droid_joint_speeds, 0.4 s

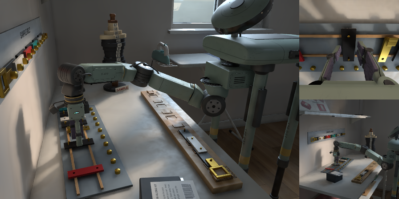R joints 22 111 -90 61 -72 100 35, 840 112 44, 0 0 -100, 10 -99 0, 46. Torso joints 448. Base. Camera 809 947 514, -26 -89 -37, -96 27 2

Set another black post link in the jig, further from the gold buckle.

[0.01, -0.02, -0.01, 0.03, -0.01, -0.03, 0.01, 0.62, 0.000, 0.000, 0.000, 0.000]
